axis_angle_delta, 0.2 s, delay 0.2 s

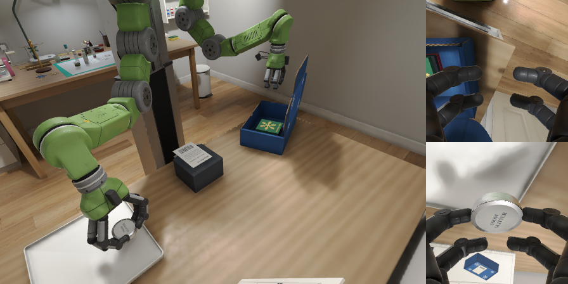R 331 -622 73, 34 -1 -94, 4 100 1, 50, tips 19 -32 132, 18 33 131, -18 19 127, -18 -19 127. L 435 179 123, 1 0 -100, 3 100 0, 33, tips 19 24 130, 18 -24 130, -18 -24 130, -18 24 130. Base. Camera 666 -798 554, -40 70 -59, 89 46 -6

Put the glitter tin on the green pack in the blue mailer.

right position: 4.4 6.8 4.1; rotation: -0.39 0.15 0.91 0.5; gripper: 3.5; thumb: 0.0 0.6 -0.2; index: 0.1 -0.9 -0.3; middle: 0.0 0.7 0.2; ring: 0.0 -0.7 0.2
left position: 0.0 0.1 0.0; rotation: -0.99 0.12 0.02 0.1; gripper: 3.3; thumb: 0.0 0.0 0.0; index: 0.0 0.0 0.0; middle: 0.0 0.0 0.0; ring: 0.0 0.0 0.0
base: 0.0 0.0 0.0
